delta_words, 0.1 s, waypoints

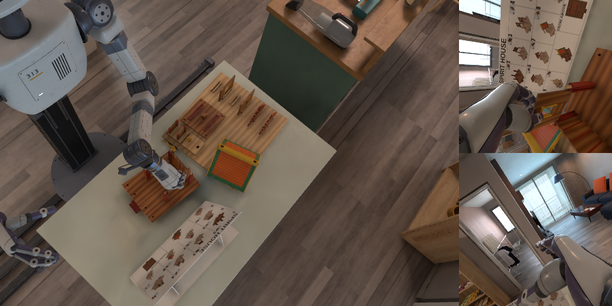R -298 962 160, 94 30 18, 23 -14 -96, 96, tips 15 -12 123, 21 106 124, 4 106 125, -13 107 122, -28 104 102. L -15 1361 440, 45 81 38, -50 -12 85, 0, tips 17 -42 124, 22 -59 124, 5 -55 122, -10 -40 66, -22 -39 60. Base. Camera 1581, 12 92 37, 99 -13 0

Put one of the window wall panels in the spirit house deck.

R down 1 L down 40 tipaway 0t501478490i499509497m500509495r500501500l500500500 B500500500
